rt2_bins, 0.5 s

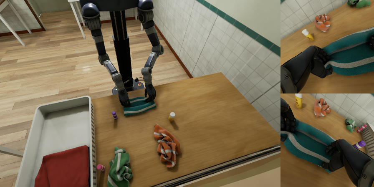R 562 -78 826, 0 17 -99, 100 0 0, 36, tips 15 21 124, 21 72 126, 4 72 125, -13 72 122, -28 75 109. L 571 91 829, 4 -17 -98, -97 -23 0, 33, tips 15 -23 124, 21 -70 125, 4 -71 126, -13 -72 122, -28 -73 109. Base. Camera 1154 -122 1733, -58 15 -80, 26 96 -1

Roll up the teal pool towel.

0 128 128 123 128 128 128 160 128 128 128 128 128 128 128 128 128 128 128 128 128 128 128 128 129 122 130 127 130 168 128 128 128 128 128 128 128 128 128 128 128 128 128 128 128 128 128 128
